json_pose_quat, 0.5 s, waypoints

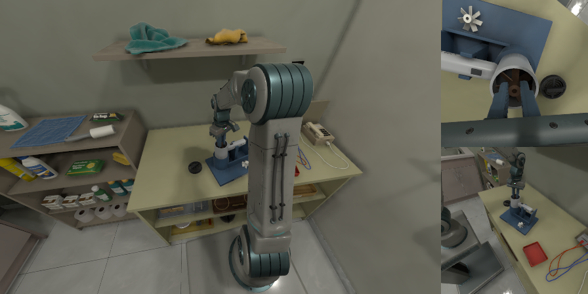R 528 -12 1011, 0 0 -100, -54 84 0, 16. Camera 3 130 1523, 69 -18 -70, -25 -97 0
{"arm": {"position": [0.528, -0.012, 1.011], "rotation": [0.002, -0.281, 0.960, 0.000], "gripper": 0.016}}

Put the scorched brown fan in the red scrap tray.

{"arm": {"position": [0.528, -0.012, 1.017], "rotation": [0.001, -0.117, 0.993, 0.000], "gripper": 0.000}}
